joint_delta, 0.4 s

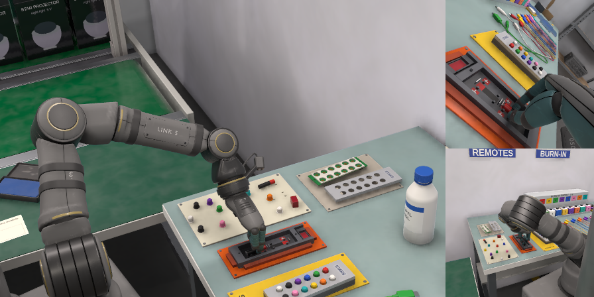R joints 103 -52 105 112 14 61 99, 418 4 16, 5 -3 -100, -18 -98 2, 0, tips 13 32 104, 14 46 105, 6 37 54. Torso joints 495. Base. Camera -159 -921 965, 41 73 -55, 84 -53 -8

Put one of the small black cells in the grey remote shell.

R477516463469480547495500t500499500i500501500m500500501 B500500500
